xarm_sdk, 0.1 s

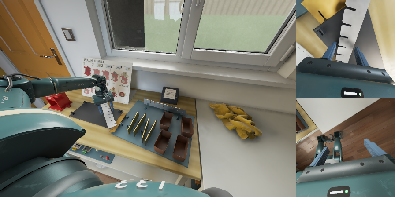R 269 -301 1111, 0 0 -100, 0 -100 0, 110. L 387 525 828, -8 -5 -100, -86 50 4, 57. Base. Head 31 39. Camera 103 44 1325, 67 40 -63, 51 -86 0
right.set_servo_cartesian([268.8, -301.5, 1111.4, -179.8, -0.1, 0.0])
right.set_gripper_position(850)
left.set_servo_cartesian([386.6, 524.7, 828.2, 177.5, -4.6, -120.0])
left.set_gripper_position(440)
base.move(0.0, 0.0, 0.0)
head.move(31.0, 39.0)

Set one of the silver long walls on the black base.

left.set_servo_cartesian([386.6, 524.8, 821.7, 177.5, -4.6, -120.1])
head.move(30.9, 39.0)
